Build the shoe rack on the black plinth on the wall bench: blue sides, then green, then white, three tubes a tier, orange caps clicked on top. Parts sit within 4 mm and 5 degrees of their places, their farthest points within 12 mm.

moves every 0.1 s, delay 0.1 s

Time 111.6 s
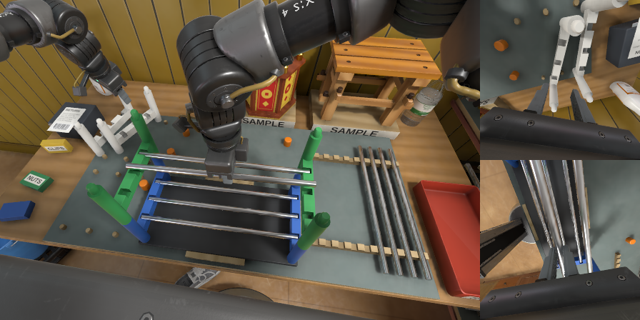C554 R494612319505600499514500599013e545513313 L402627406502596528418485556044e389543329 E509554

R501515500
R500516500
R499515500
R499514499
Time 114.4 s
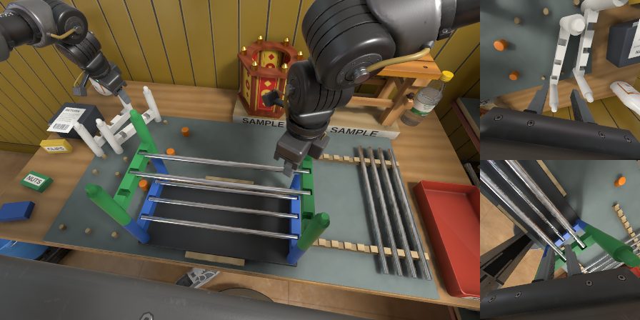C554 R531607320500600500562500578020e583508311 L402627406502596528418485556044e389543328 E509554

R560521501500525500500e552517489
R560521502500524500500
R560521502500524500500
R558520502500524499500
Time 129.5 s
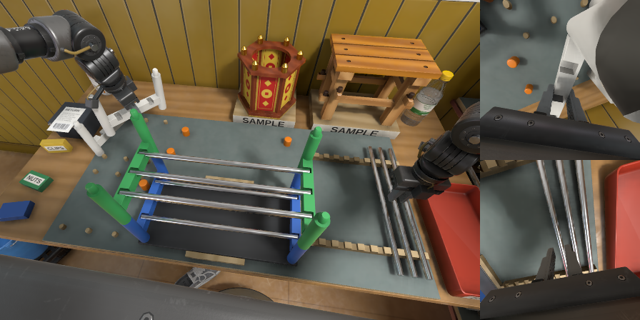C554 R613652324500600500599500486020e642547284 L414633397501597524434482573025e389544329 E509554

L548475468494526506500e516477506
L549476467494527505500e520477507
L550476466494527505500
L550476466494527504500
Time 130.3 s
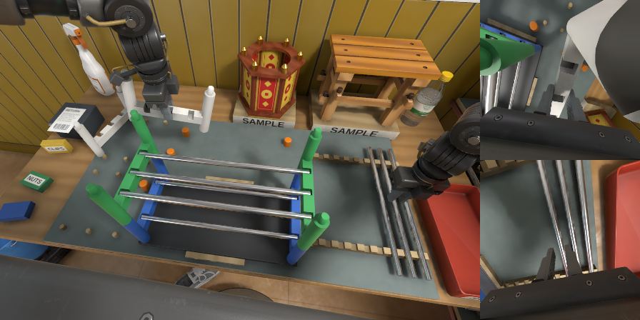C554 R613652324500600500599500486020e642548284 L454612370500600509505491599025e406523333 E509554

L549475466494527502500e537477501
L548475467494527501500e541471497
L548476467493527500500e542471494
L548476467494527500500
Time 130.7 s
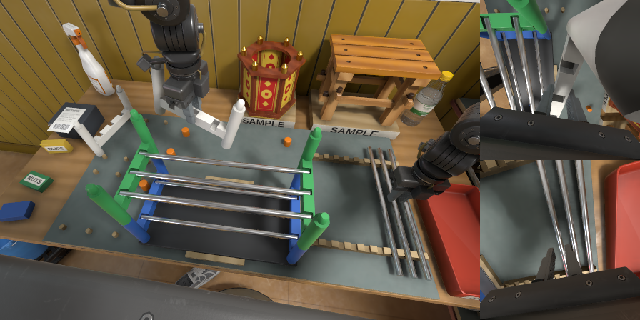C554 R613652324500600500599500486020e642548284 L474602356499600502543499590025e422512333 E509554

L548476467494526499500
L549475468494527499500
L548475468494527498500
L548475468494526498500
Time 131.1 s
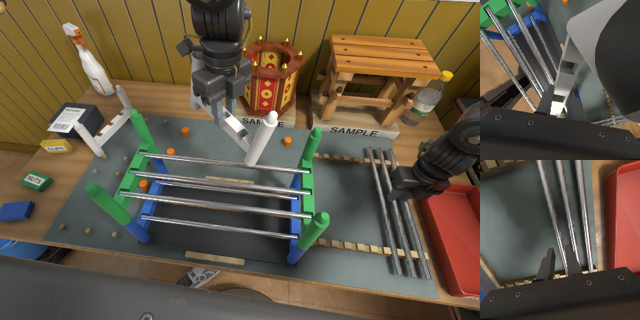C554 R613652324500600500599500486020e642548284 L494591343498600494574506567025e439503330 E509554

L548476467494526497500e541483484
L548475467494526497500
L547475468494526496500
L548476468494526496500
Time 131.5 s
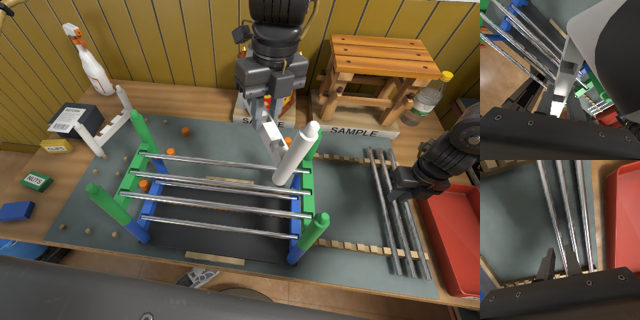C554 R613652324500600500599500486020e641548284 L515581329497599486594507533025e456496323 E509554

L546478469494525495500
L540487473495521495500
L532497478496517496500
L520510486497511497500
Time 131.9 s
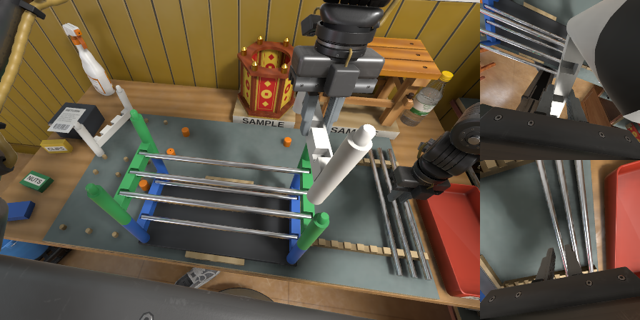C554 R612652324500600500599500486020e641548284 L534573316497598479600503497025e473493314 E509554

L509517494499505499500
L502514499
hold
L499500500500500499500
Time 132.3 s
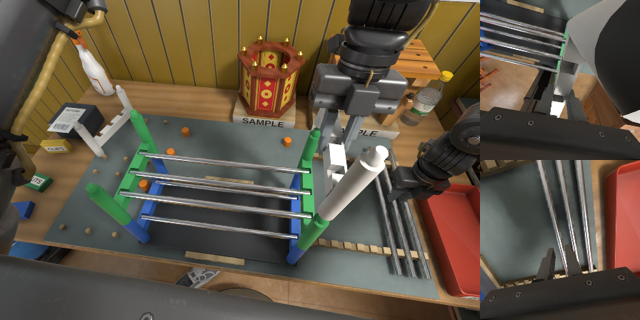C554 R612652324500600500599500486020e641548284 L540578312496597477599501486025e479496313 E509554

L499499499
hold
hold
L500505501499499499500
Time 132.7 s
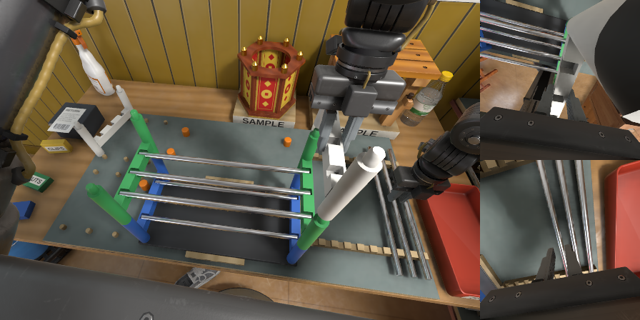C554 R613652324500600500599500486020e642548284 L540578312497597477599500486025e478496314 E509554

L500511501499498497500
L500516501
L499517500500500498500
L500516499
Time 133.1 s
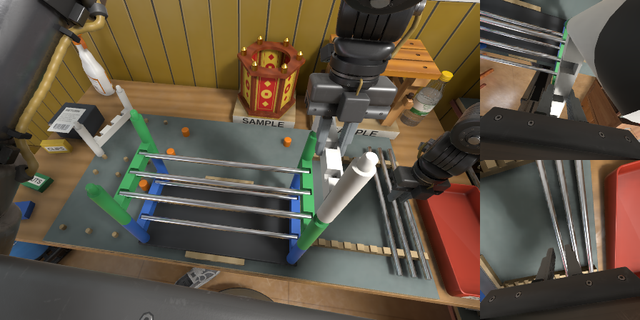C554 R613652324500600500599500486020e641548284 L540582313500597476599497488025e476500317 E509554

L499516499
L500515499
hold
hold
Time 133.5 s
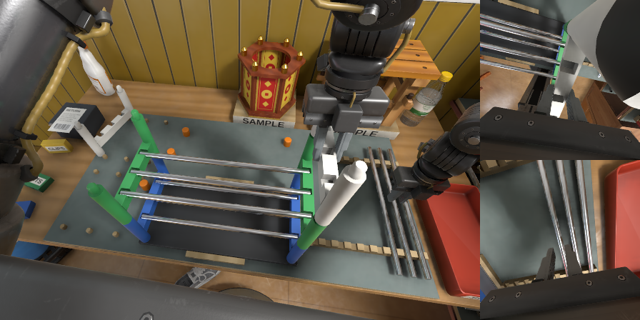C554 R613652325500600500599500486020e642548284 L540586313502598479599496488025e476502319 E509554

hold
hold
L499508499
L499510499
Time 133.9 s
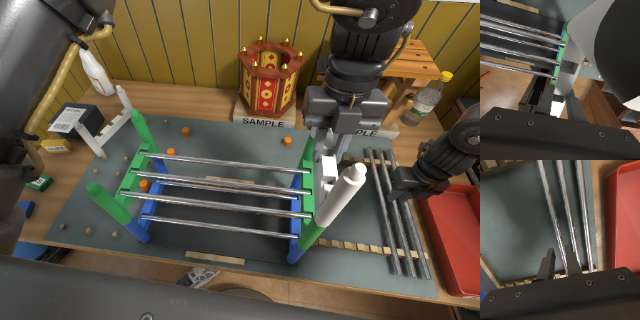C554 R613652324500600500599500486020e642548284 L540586313501598478599496487025e477502319 E509554

L500511499
L500513499
hold
hold
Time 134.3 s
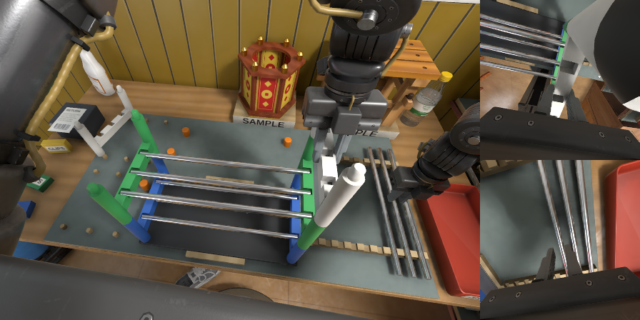C554 R613652325500600500599500486020e642548284 L540587313501598478599496487025e477503320 E509554

L499508499
L499503499497500501519
L499502499
hold
hold
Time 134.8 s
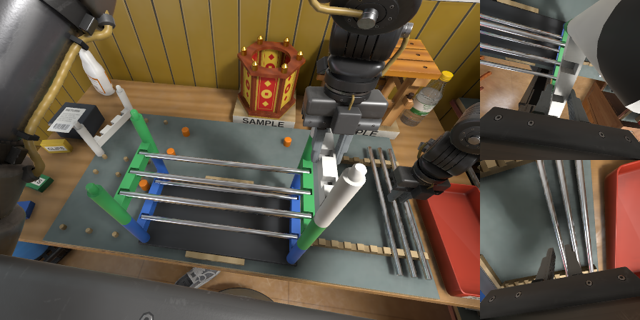C554 R613652324500600500599500486020e641548284 L540587313501597478599496487036e476502319 E509554

hold
L499495499499499498500
L498490500500499496500
L497483502500500497500
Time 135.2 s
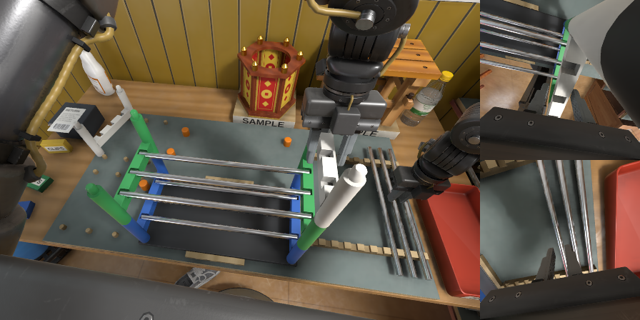C554 R612652324500600500599500486020e641548284 L539587312502597476599495488044e475503320 E509554

L494477503
L485474508501501500500
L473477515503501499500
L459491523504501499500
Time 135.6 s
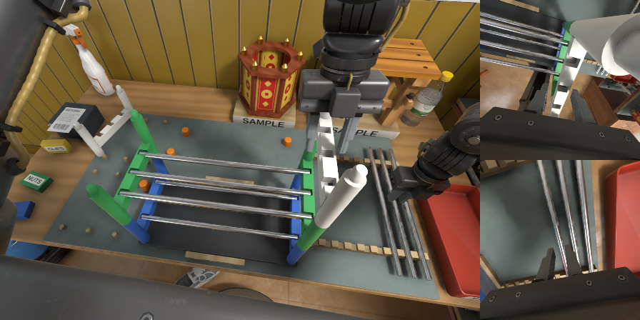C554 R612652324500600500599500486020e641548284 L536578314504597476599493487044e470498319 E509554

L449508529504502499500
L444517533505503499500
L444519533505503499500
L446519531505502499500
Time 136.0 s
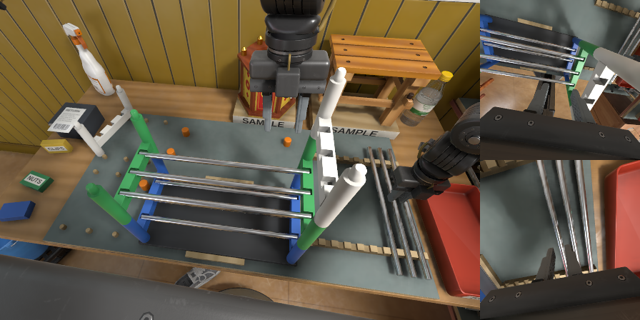C554 R613652324500600500599500486020e642548284 L517579325506598483598491484044e452496324 E509554

L446519530505502500500e455504505
L446519530506502500500
L446519531506503499500
L445520532505503499500
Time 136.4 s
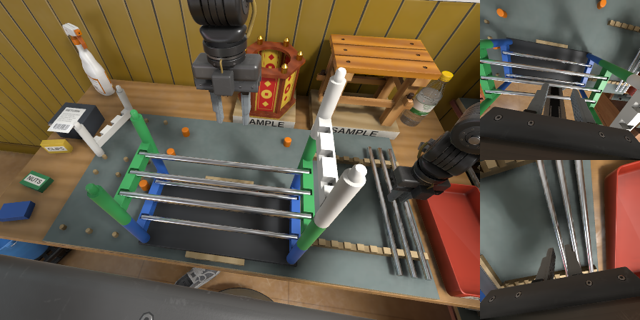C554 R612652324500600500599500486020e641548284 L494587339507599490598492480044e432498327 E509554

L445519532505502500500
L446519531506502500500e462510497
L447518531506502500500e463510495
L447518531506502500500e461520497
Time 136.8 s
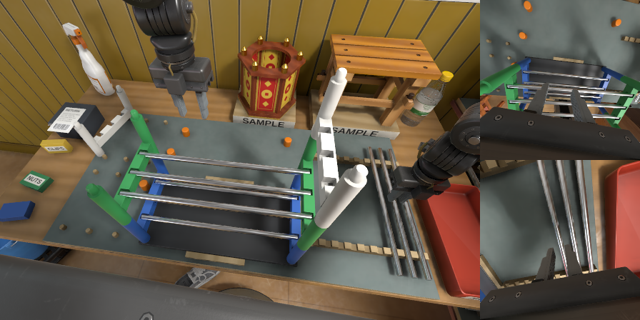C554 R613652324500600500599500486020e642548283 L471595352508600497597492476044e414503327 E509554

L447518531506502500500e461525497
L446519531506503499500e461528496
L446519531505503499500e465526494
L446519531505502500500e468529494
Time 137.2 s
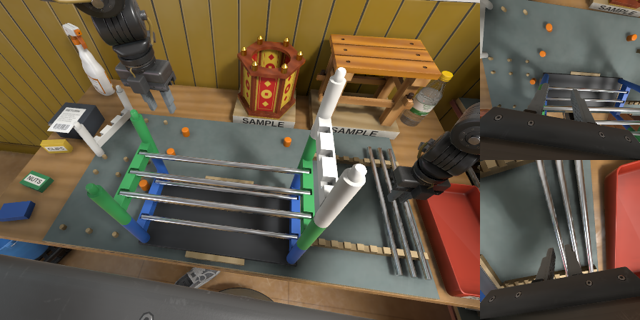C554 R613652324500600500599500486020e641548284 L448603365509600505596493472044e397513325 E509554

L446519531506502500500e472526493
L447518531506502500500e477521493
L447518531506502500500e480524494
L446518532506502500500e483524495
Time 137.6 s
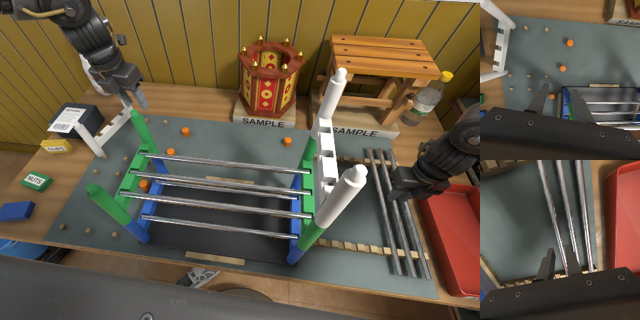C554 R613652324500600500599500486020e642548284 L426611378510599512595494468044e385524322 E509554

L446519532506502500500
L447518532506503500500e493522500
L448518531506503500500
L448518531506502500500
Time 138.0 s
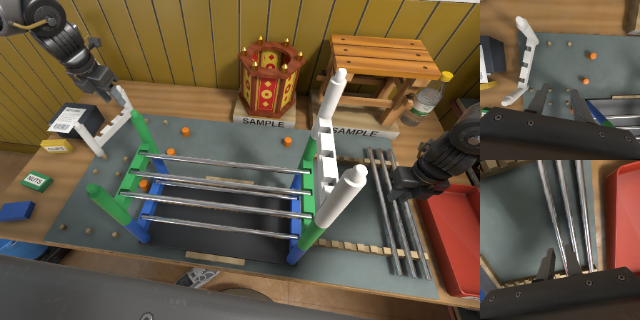C554 R613652324500600500599500486020e642548284 L403619392511598519593497465044e380533321 E509554

L451516530506502500500
L462513524505502500500
L474509518
L489504510502500500500e509511507
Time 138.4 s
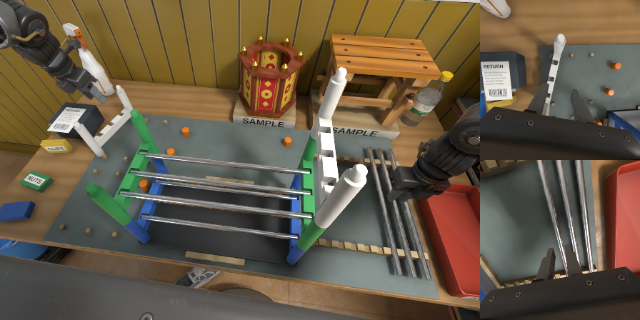C554 R613652324500600500599500486020e642548284 L382626403511596525592499462044e383542325 E509554

Le501506503
L501499500501500501500
L501499500
hold
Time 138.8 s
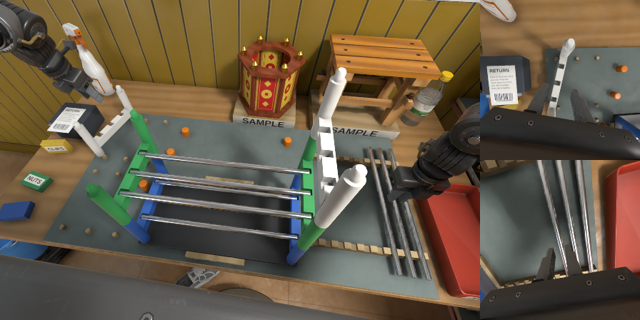C554 R613652324500600500599500486020e641548284 L379627405511596527592500461044e385545326 E509554

L501501501
L501509500
L501519500
L501533500
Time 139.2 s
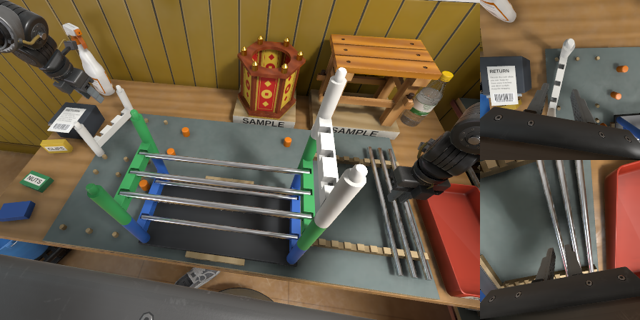C554 R613652324500600500599500486020e642548284 L379628406511596527592500461044e386546327 E509554

L501542501
L500544501500500499500
L500540501
L500537500
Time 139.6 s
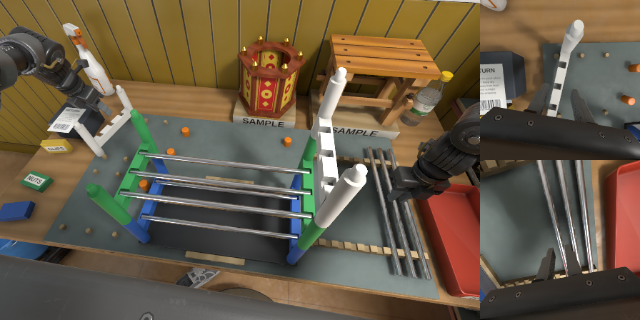C554 R613652324500600500599500486020e642548284 L379644406512596527592500461044e390557329 E509554

L501535499
L500530499
L500524500
L500513501
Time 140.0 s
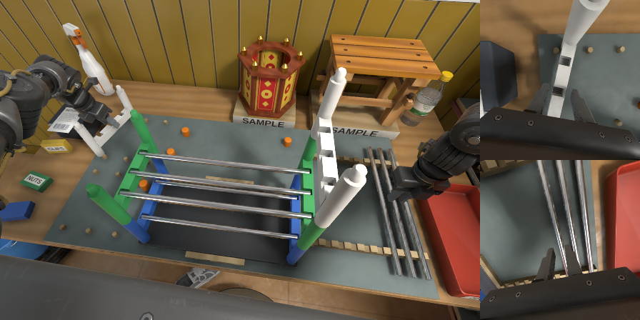C554 R613652324500600500599500486020e642548284 L379659406512596527592499461044e397570330 E509554

hold
hold
L499499500501500500460
L499499500500500500460
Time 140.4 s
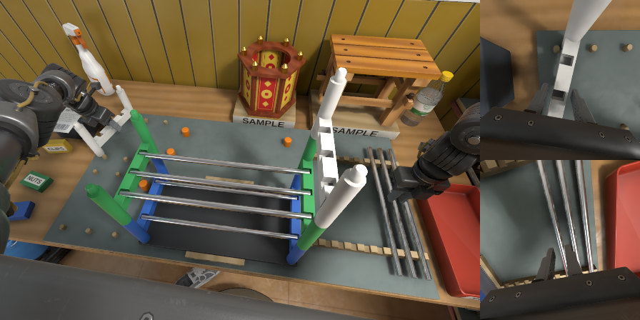C554 R613652324500600500599500486020e642548284 L380663406512596527592499461044e399574330 E509554

L500499500500500500460
L501500500500500500467
hold
hold
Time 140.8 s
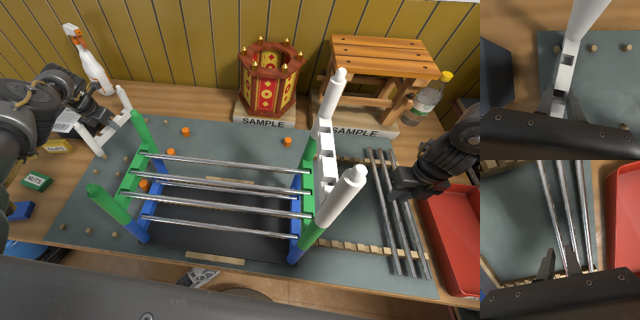C554 R613652324500600500599500486020e642548284 L379662406512595527592500461024e399574330 E509554

hold
hold
L500490500
L500477500
L501459498499498500500
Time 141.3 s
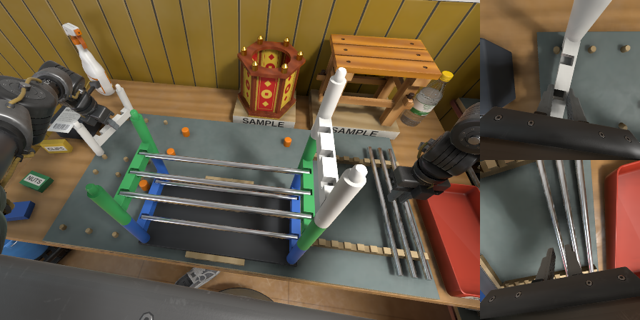C554 R613652324500600500599500486020e642548283 L379660406512595527592500462024e398573330 E509554

L503446494498495499500
L507439489497489497500
L512439483494482496500
L517443476492473494500
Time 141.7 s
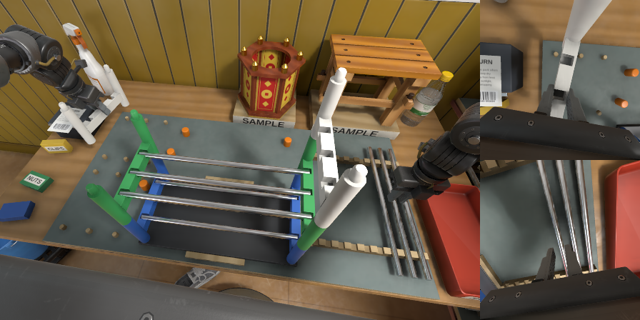C554 R613652324500600500599500486020e642548284 L381638403511596526596497473024e386554327 E509554

L520448471490466493500
L522453467489461494500
L524457465488459494500e491469488
L525460465488458495500e496462489
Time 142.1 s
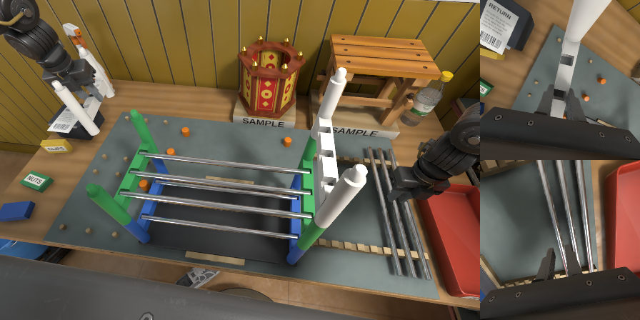C554 R613652324500600500599500486020e642548284 L390617391508598518597488523024e377541320 E509554

L526459464488457496500e501459491
L525460464489458498500e504461492
L525460464489457499500e507459491
L525460464490456500500e511456490
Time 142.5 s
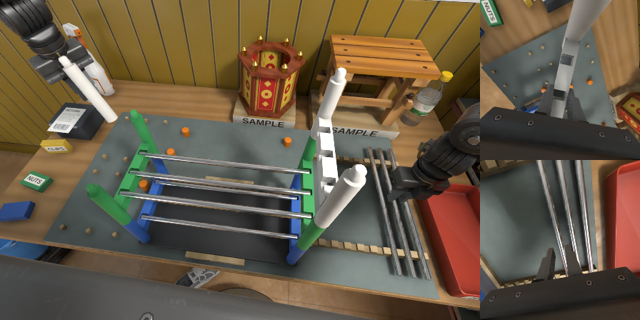C554 R613652324500600500599500486020e641548284 L400600376505600507565491576024e375525315 E509554

L524460464490456501500e514455489
L524460464490457502500e516456488
L525459465491456503500e518458487
L525460465491457504500e520459486
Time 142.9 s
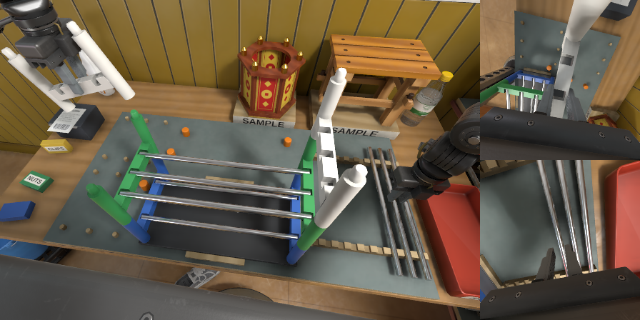C554 R613652324500600500599500486020e642548284 L410583362502600497508503600024e380507310 E509554

L525460465491457505500e523458484
L525459464491456506500e524460483
L525459464492456507500e525463482
L525459464492457509500e527465481
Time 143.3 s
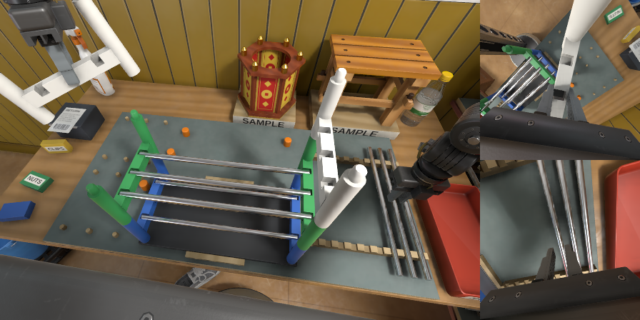C554 R613652324500600500599500486020e642548284 L420567347500599486448512584024e388490303 E509554

L525461465492458510500e529467480
L525471466493459511500e524475484
L523485469494462511500e511490494
L517509475495470509500
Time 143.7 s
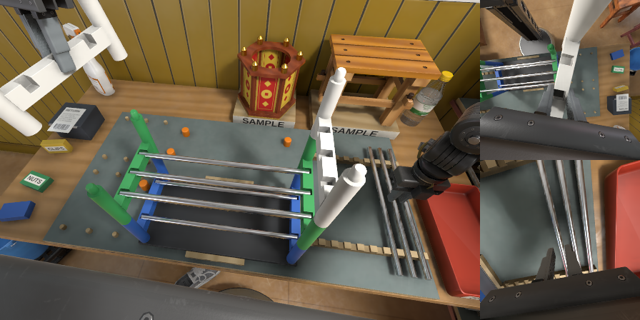C554 R612652324500600500599500486020e641548284 L430553333496597476408506539024e398477296 E509554

L511531483496479506500
L505549492497488503500
L502555498
L501546500e488525518
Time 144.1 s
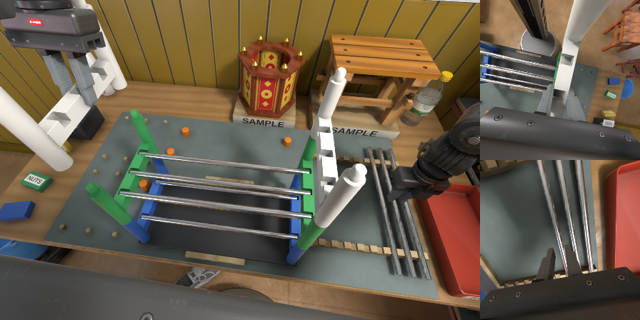C554 R613652324500600500599500486020e642548284 L435567326495595470401499514024e395484301 E509554

L502530499e493515511
L502515498501499500500e496508505
hold
hold
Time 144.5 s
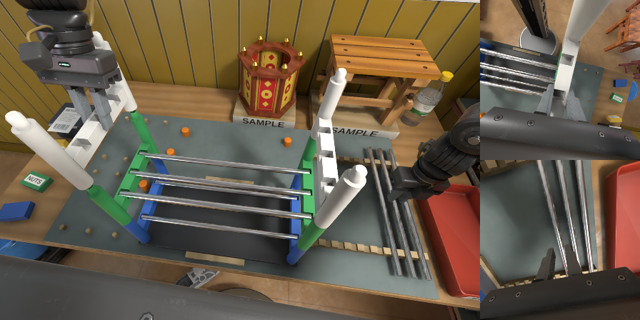C554 R613652324500600500599500486020e641548284 L435578326496596471401500513024e391492307 E509554

hold
hold
hold
L500505501
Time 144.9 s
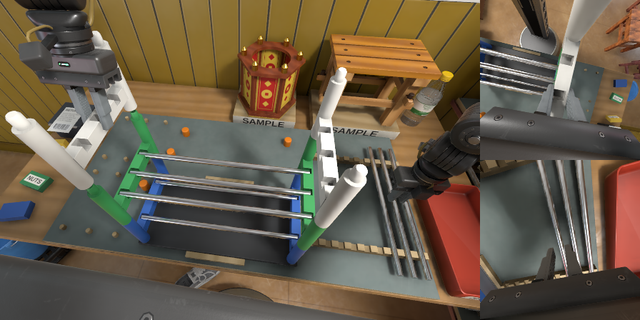C554 R613652324500600500599500486020e642548283 L435578326496596471401500513024e391492307 E509554

L499511501500501499500
L499515501
L499516501
L500515500
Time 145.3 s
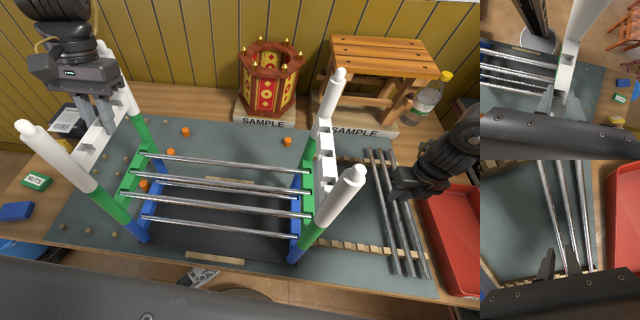C554 R613652324500600500599500486020e642548284 L435583327496596471401501514024e390494309 E509554

R500500500 L500516500
L499513500
L499509500
hold
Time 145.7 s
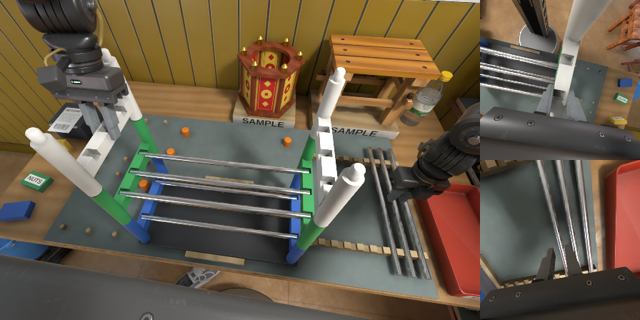C554 R612652324500600500599500486020e641548284 L434586327496596472401500514025e390497311 E509554

hold
hold
L499504500499500501519
hold
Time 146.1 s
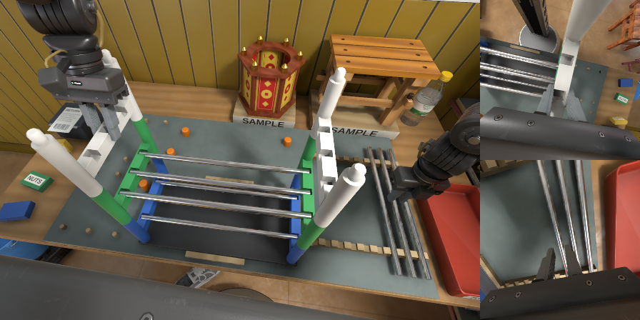C554 R613652324500600500599500486020e641548284 L435587327496596472401501514024e390497311 E509554

hold
hold
R499500500 L500498500
R500506499 L500489499
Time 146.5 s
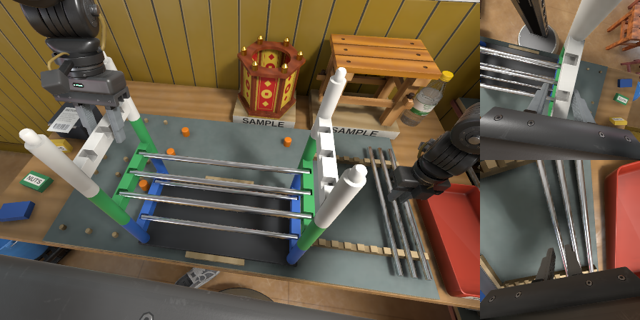C554 R613652324500600500599500486020e642548283 L435588326496596471401500514043e390497311 E509554

R500512499 L500478500500501499500e502486490
R500515499 L497465503500506498500e503479484
R500514500501500500500 L493459506501512496500e504476481
R500509500 L488469511501521494500e503482484
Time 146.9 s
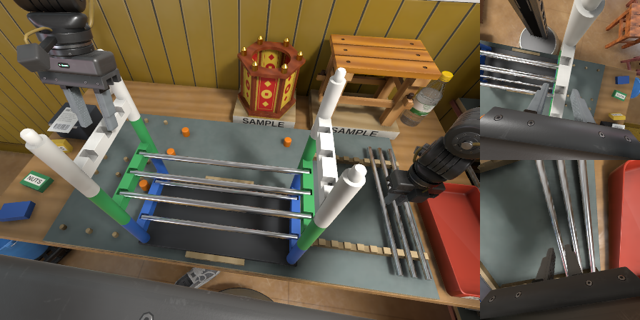C554 R612657324500600500599500486020e641550285 L434577328496596471402502520043e391492307 E509554

L482486516502530492500e500491490
L478505519503536490500e496501497
L477518521503539490500
L476525522503542490500
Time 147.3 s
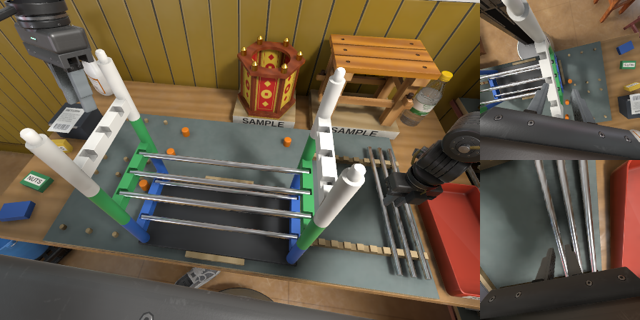C554 R612658324500600501599500486020e641552285 L426573335497597476421512560043e390488303 E509554

L476526522504542491500
L477526522504541492500e486520507
L477526522504542492500e485522508
L477526521504542493500e484524507
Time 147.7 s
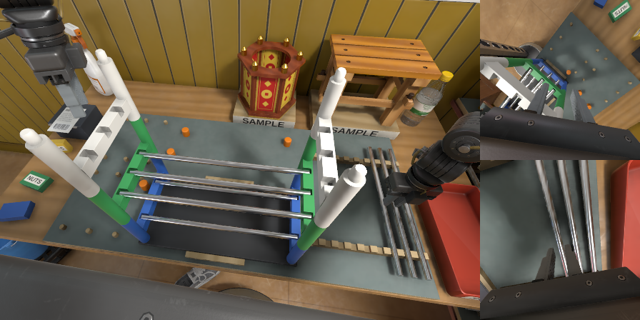C554 R612658324500600501599500486020e641552285 L416584344498598483472516595043e386495305 E509554

L476527522505542494500e483526506
R500500500 L476527522505543495500e485526506
L477526521505542495500e487524505
L477526521505542496500e487526504
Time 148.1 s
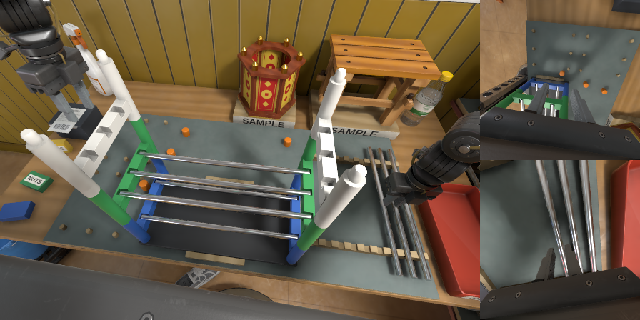C554 R613659324500600501599500486020e641552284 L406596353498599490533510594043e380505308 E509554

L477525521505542497500e488527504
L478524521505542497500e489527504
L479524520504539498500e491524504
L483519516504531499500e493518502
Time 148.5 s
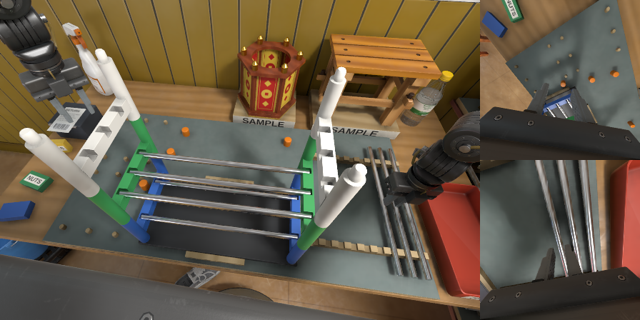C554 R612658324500600501599500486020e641551284 L397606362500600497581502558043e374516310 E509554

L489512511503521500500e495513501
L495505505502511500500e497507500
Le499502500
hold
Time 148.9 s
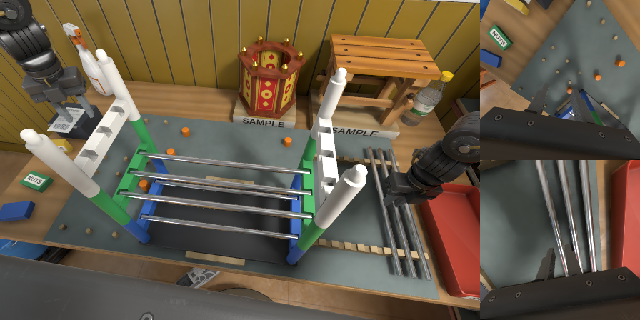C554 R612658324500600501599500486020e641552284 L393611366500600500594500535043e373522311 E509554

L500500499500500500500
hold
R500502500 L500500500
R500511500e500511499
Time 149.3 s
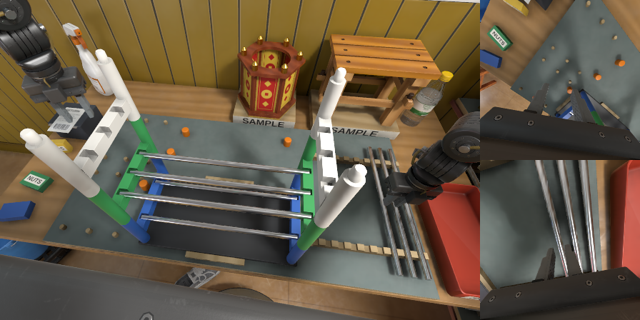C554 R612658324500600501599500486020e641552284 L392611366500600500594500535043e372522311 E509554

R500521500e498520501
R501527500499500500500e496524502
R500524500e496518502
R500515500e497510502
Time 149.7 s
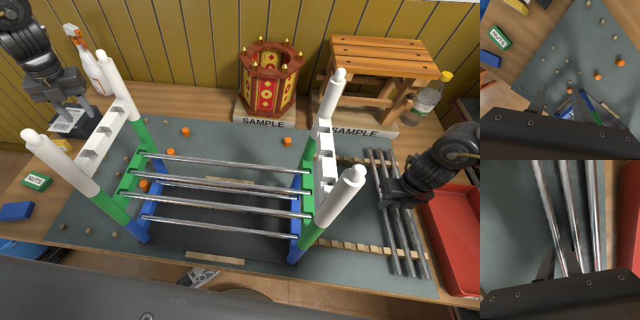C554 R612667324500600499599500486020e640559285 L393611366500600500594500535043e372522311 E509554

hold
hold
R500499500500500500480
R500500500
